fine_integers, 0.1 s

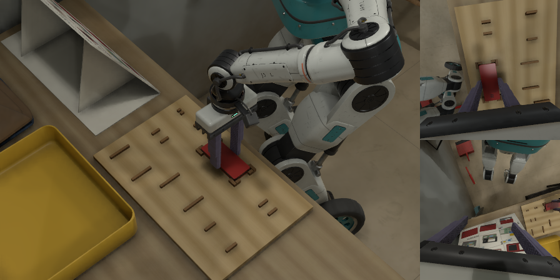R 436 -64 1093, 0 0 -100, 0 100 0, 128. L 354 360 817, 3 3 -100, 89 45 4, 46. Camera 574 1240 2041, -13 -60 -79, -97 24 -3
43604,-6433,109310,-4,-31414,-2,12800,35417,35957,81706,16432,26591,655,4627

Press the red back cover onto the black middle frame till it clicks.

43564,-6417,109356,10,-31420,-7,12800,35393,35902,81897,16434,26573,676,4021
